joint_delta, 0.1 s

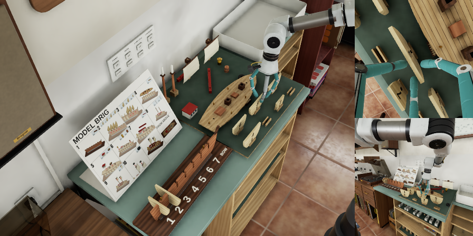R joints 72 88 -93 93 -86 65 -98, 406 -489 891, 4 12 -99, 21 -97 -11, 30, tips 0 -21 199, 18 11 200, -18 11 199. Torso joints 439. Base. Camera 291 669 2112, 26 -59 -76, -94 -34 -6

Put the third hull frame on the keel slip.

R500500500500500500500491t500504500i495497500m504498500 B500500500
